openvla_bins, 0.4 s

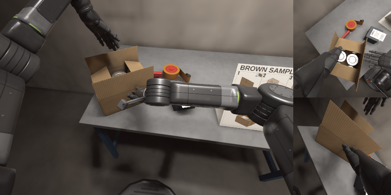R -17 49 574, 2 66 75, -37 -69 62, 29, tips 55 104 74, 26 141 101, 1 157 98, -17 142 101, -40 123 85. L -175 -191 533, 4 97 23, -34 23 -91, 28, tips 55 -104 74, 27 -144 97, 4 -150 106, -18 -145 98, -40 -123 85. Base. Head 5 47. Camera 599, 0 -64 -77

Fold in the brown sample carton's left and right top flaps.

141 120 105 128 116 114 76 128 128 128 128 128 128 131 122 137 128 128 128 128 128 128 125 111 118 176 171 144 74 128 128 128 128 128 128 128 128 128 128 128 128 128 128 128 128 128 128 128 128
